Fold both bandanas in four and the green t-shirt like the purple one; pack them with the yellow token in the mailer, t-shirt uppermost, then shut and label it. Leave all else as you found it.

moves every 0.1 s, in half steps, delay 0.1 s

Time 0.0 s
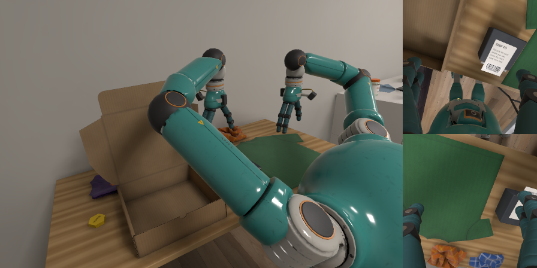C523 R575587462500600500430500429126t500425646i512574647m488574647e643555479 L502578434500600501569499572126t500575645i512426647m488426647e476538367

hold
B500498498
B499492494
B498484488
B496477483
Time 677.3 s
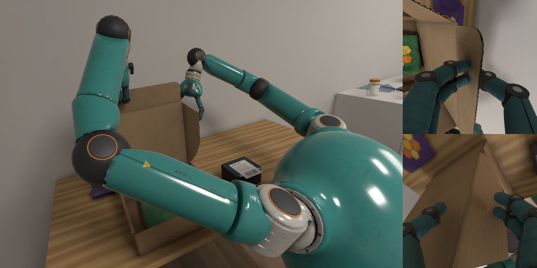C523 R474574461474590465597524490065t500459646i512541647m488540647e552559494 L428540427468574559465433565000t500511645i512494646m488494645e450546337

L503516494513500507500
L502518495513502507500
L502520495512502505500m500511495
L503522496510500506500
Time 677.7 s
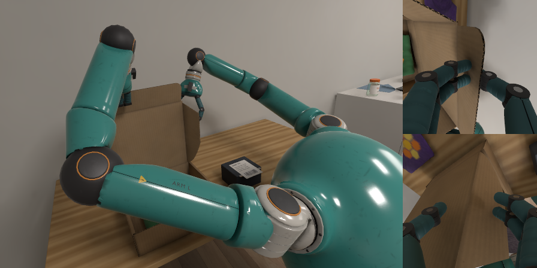C523 R474574461474590465597524490065t500459646i512541647m488540647e552559494 L429541425465566566469425558000t500512645i512494645m488495645e449549329

L501524497510500506500
L501528497512500505500
L499528498512500505500t500481491i500511495m500509496
L500530500510500506500
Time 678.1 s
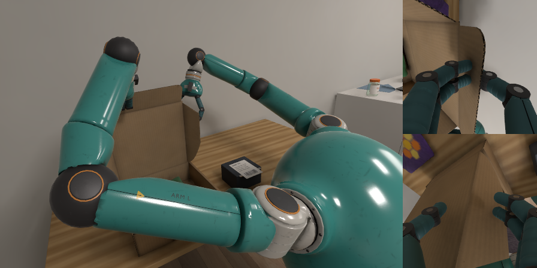C523 R474574461474590465597524490065t500459646i512541647m488540647e552559494 L430542423461558572472418551000t500512645i512496645m488496645e449553321

L498530501509500504500
L498530501509502504500
L500530500509502504500
L500528500510500506500
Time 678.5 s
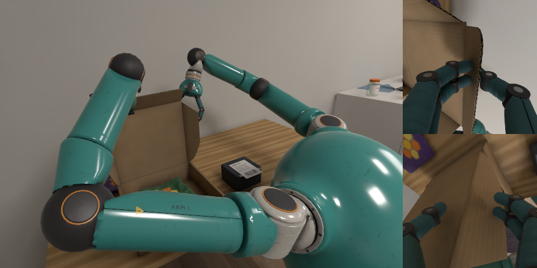C523 R474574461474590465597524489065t500459646i512541647m488540647e552559494 L431545422459549577476413543000t500512645i512497645m488496645e449556315

L498526501510500506500
L498526501510500506500
L498526501509500504500
L498526501509500504500
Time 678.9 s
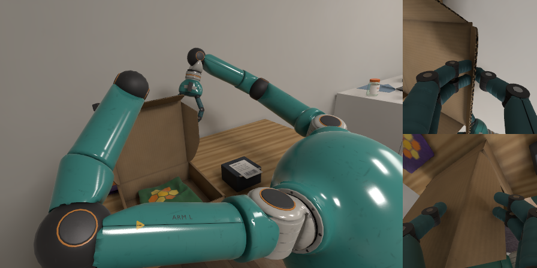C523 R474574461474590465597524489065t500459646i512541647m488540647e552559494 L431548421457540581481408535000t500511645i512496645m488496645e450559308

L499524503510500506500
L499524503510500506500
L497524504510500506500
L497522504510500506500
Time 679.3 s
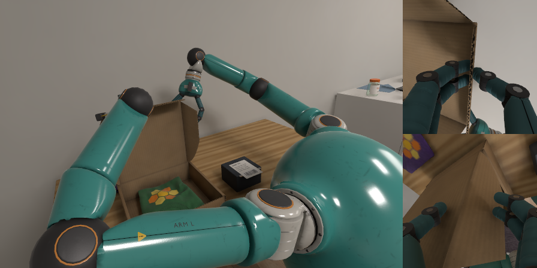C523 R474574461474590465597524490065t500459646i512541647m488540647e552559494 L431551421455531584485405527000t500510644i512496646m488495645e451562304

L497522504510500506500
L497524504510500506500
L497524506512500505500
L497522506512500505500
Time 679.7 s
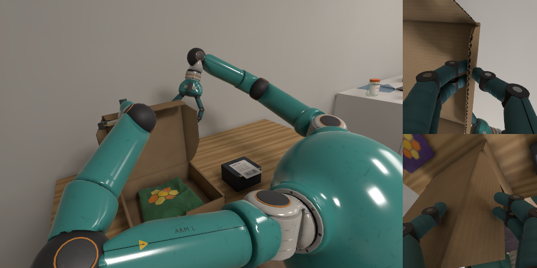C523 R474574461474590465597524490065t500459646i512541647m488540647e552559494 L431554421454521586490402518000t500510644i512495646m488495646e452564300

L497522506510500506500
L497520506509500504500
L498516505505500502500
hold
